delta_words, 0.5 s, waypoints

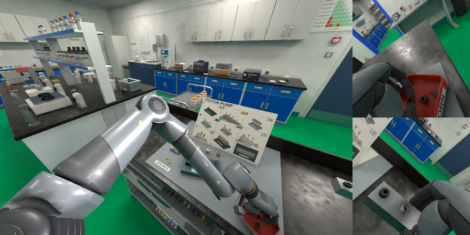R 553 359 148, 4 100 -4, 58 1 82, 35, tips 17 21 124, 26 72 125, 6 72 125, -15 72 121. L 310 556 185, 7 100 -2, -95 7 31, 1, tips 18 -33 107, 25 -56 109, 6 -45 63, -14 -43 56. Base. Camera 584, 0 52 85, 100 0 0

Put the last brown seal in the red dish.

R left 1 up 3 tipaway 0 close 15t507552473i498469489m500481492r498494499 L left 1 down 14 tipaway 0 open 1t500501500i500499500m500501501r500500500
